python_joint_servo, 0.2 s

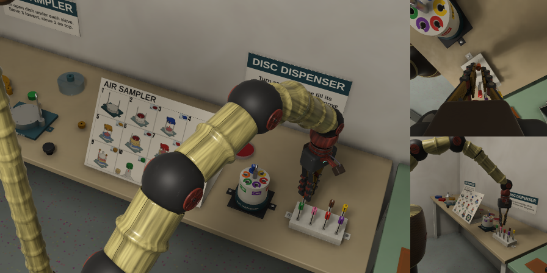R joints -1 42 22 67 0 49 -79, 744 12 895, 0 0 -100, 98 -17 0, 13. Torso joints 263. Base. Camera -258 -481 2105, 53 49 -69, 71 -70 5
arm.servo_j([-0.016, 0.735, 0.392, 1.164, -0.002, 0.846, -1.377])
arm.gripper.move(0.013)
torso.move(0.263)
base.move(0.000, 0.000, 0.000)

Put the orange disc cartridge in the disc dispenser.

arm.servo_j([-0.016, 0.700, 0.385, 1.179, 0.002, 0.866, -1.372])
arm.gripper.move(0.003)
